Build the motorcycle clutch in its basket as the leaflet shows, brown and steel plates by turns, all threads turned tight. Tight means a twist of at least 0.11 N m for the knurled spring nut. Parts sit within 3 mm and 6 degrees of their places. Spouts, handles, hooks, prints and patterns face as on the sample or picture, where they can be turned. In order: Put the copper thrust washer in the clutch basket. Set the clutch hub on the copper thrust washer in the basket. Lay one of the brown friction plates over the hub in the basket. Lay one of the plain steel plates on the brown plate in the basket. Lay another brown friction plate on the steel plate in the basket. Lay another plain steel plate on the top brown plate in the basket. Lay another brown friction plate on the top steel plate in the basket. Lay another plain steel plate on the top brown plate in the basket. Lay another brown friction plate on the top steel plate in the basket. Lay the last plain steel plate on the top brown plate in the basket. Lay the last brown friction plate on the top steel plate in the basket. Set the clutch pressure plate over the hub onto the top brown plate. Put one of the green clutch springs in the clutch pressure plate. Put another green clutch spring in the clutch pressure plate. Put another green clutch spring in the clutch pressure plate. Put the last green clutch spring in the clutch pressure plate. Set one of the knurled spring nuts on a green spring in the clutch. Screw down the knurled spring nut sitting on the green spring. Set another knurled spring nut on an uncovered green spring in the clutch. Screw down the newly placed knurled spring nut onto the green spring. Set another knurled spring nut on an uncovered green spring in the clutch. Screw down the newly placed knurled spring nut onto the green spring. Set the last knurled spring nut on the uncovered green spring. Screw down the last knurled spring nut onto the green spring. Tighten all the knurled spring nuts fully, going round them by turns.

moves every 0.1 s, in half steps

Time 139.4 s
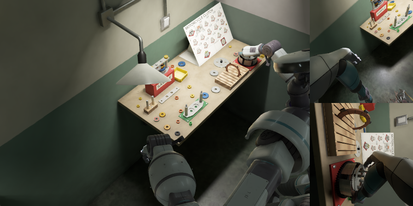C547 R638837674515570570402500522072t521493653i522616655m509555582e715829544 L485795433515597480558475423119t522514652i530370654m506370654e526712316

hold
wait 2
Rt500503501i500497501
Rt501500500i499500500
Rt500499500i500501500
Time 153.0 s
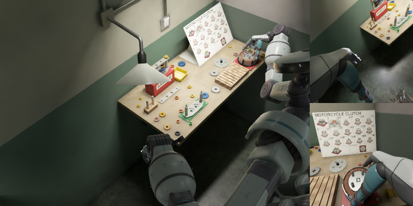C547 R642837677456585471458509590084t522487652i522627654m509554586e651823568 L485795433515597480558475423119t522514652i530370654m506370654e526713316

Rm500500506
Ri500504499m500500504
hold
hold
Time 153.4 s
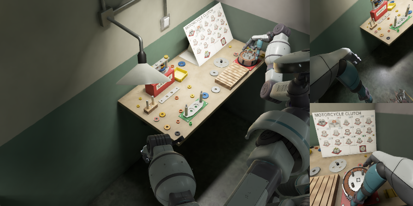C547 R642837677456585471458509590084t521486652i522627654m509554592e651823568 L485795433515597480558475423119t522514652i530370654m506370654e526713316

hold
hold
R500488500
R500476500e493488509
R500470500e493488510
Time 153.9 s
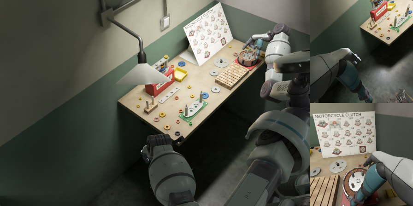C547 R642834677456585471458509590085t521486652i522628653m509554592e650822569 L485795433515597480558475423119t522514652i530370654m506370654e526712316

R500476500t500501500e495492509
R500488500
hold
hold
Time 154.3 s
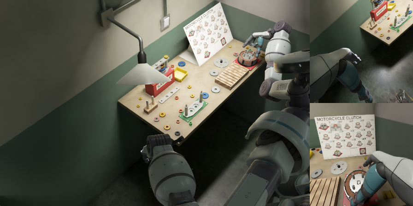C547 R642831677456585471458509590084t522487652i522628653m509554592e650821570 L485795433515597480558475423119t522514652i530370654m506370654e526713316

hold
hold
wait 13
R479498500506496493500t500508502i500498501
R453498497512490487500t500511501i500494501
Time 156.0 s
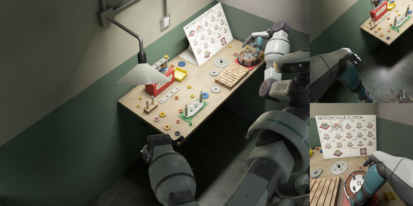C547 R639831677460587473457508590080t522490653i522627654m509554592e649821569 L486795433515597480558475423119t522514652i530370654m506370654e526713317

R424498495516486480500t500514501i500491501
R404498496521484477500t500512500i500490500
R390498494522484473500t500511500i500490500
R386500493524482474500t500511500i500490500
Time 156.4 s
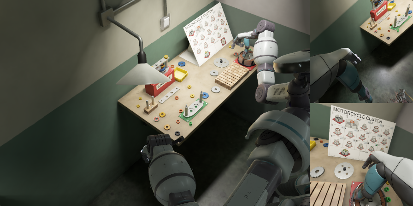C547 R619831677480596483447504585058t522506653i522614654m509554592e643823565 L485795433515597480558475423119t522514652i530370654m506370654e526713316

R384510492524482475500t500510497i500490500e460510472
R391526494521484477500t501511490i500489496e468512472
R410548495518488480500t502511483i501489490e506520477
R437564497514490485500t502509483i502490485e523524477
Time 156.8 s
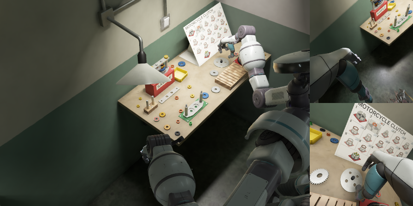C547 R598838676498600496438502579035t523521641i523598648m509554592e639826560 L485795433515597480558475423119t522514652i530370654m506370654e526713316

R463558498508494492500t501507489i502491485
R482540499505496497500t500507495i502491490
R492520500i502491496
Rt500505500i501491499
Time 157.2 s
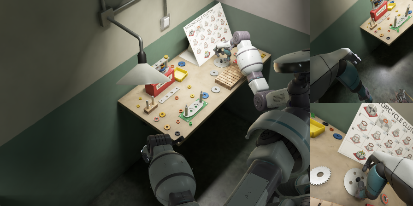C547 R595845676501600500436501577022t524528633i525587635m509554592e640829557 L485795433515597480558475423119t522514652i530370654m506370654e526713317

Rt500506500i500495500
Rt500499500i500496499
Rt501506498i502491497m500500497
Rt500499500i500499500m500500501
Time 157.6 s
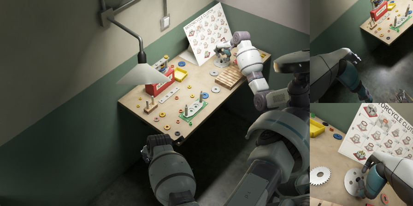C547 R595845676501600500436501577013t524533632i526579634m509554591e640829557 L485795433515597480558475423119t522514652i530370654m506370654e526712316

Rt500503500m500500501
Rt500500501
hold
Ri500501500
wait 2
R500518500
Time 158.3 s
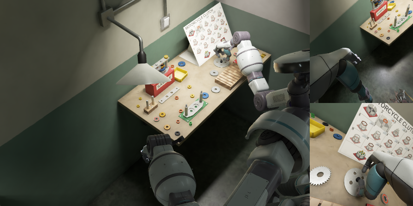C547 R595845676501600500436501577014t524534633i526583635m509554593e640829557 L485795433515597480558475423119t522514652i530370654m506370654e526712316

R500536500
R500538500
R499526502
R499514502
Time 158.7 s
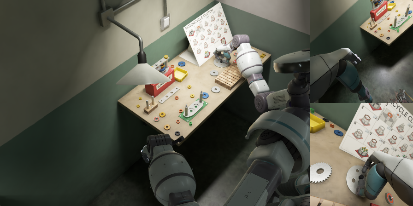C547 R595852676501600499436501577014t524534633i526583635m509554593e641830555 L485795433515597480558475423119t522514652i530370654m506370654e526712316

hold
hold
hold
Rt500502500i500499500
Rt500505500i500495500
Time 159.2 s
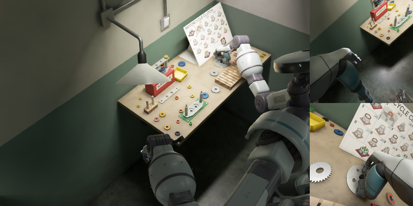C547 R595853676501600500436501577013t524534633i526582635m509554593e641830555 L485795433515597480558475423119t522514652i530370654m506370654e526712316

hold
Ri501495500
Ri501495500
Rt500501500i501495500
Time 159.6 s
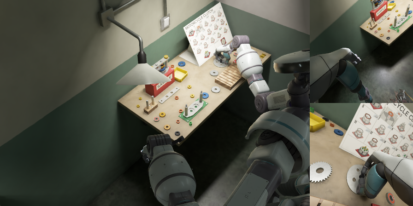C547 R595853676501600500436501577006t524539633i527576635m509554593e641830555 L485795433515597480558475423119t522514652i530370654m506370654e526712316

Rt500502500i500495500
Rt500503500i500495500
Rt500499500i499500500
Rt500502499i500498499m500500499
Rt501505497i501496497m500500496
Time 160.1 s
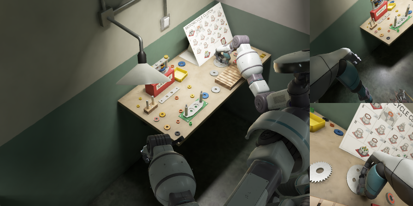C547 R595853676501600500436501577004t524539633i527573635m509554592e641830555 L485795433515597480558475423119t522514652i530370654m506370654e526712316

Rt501507497i501494497
Rm500500496
Rt500507498i501494498m500500496
Rm500500496
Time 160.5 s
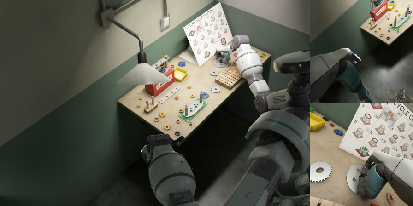C547 R595853676501600500436501577002t524541633i527572635m509554587e641830555 L485795433515597480558475423119t522514652i530370654m506370654e526712316

Ri501493498m500500496
Ri501493497m500500496
hold
R500492500t501507497m500500496
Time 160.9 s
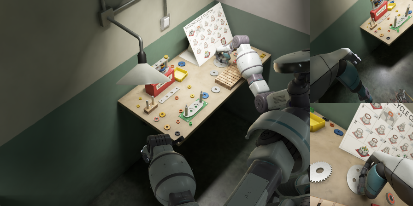C547 R595853676501600500436501577002t524541633i527572635m509554582e641830555 L485795433515597480558475423119t522514652i530370654m506370654e526712316

R500486500
R500482500
R502480501m500501498
R508470500
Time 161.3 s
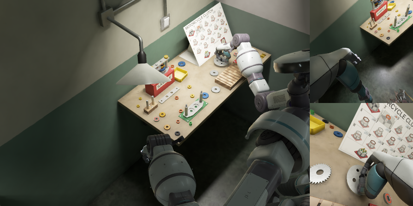C547 R595849676501600500436501577002t524541633i527572635m509555579e641830556 L485795433515597480558475423119t522514652i530370654m506370654e526712316

R521460500
R540444499500498500500
R556430499500496500500e519490520
R573424500500494500500
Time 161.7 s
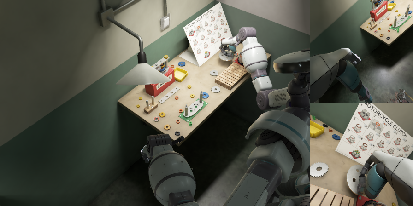C547 R604836676500600500435500576002t524541633i527572635m509555579e644828559 L485795433515597480558475423119t522514652i530370654m506370654e526712316

R585430499498492499500
R600456499498490499500
R608480501498488499500
R606498501498490499500e557500510
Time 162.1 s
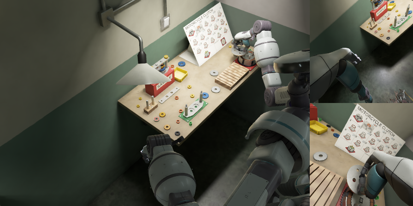C547 R626828676501600500429501570002t524541633i527572635m509555579e656827563 L485795433515597480558475423119t522514652i530370654m506370654e526712316

R598500500498492499500e548500505
R573502500
R546500498
R521500500
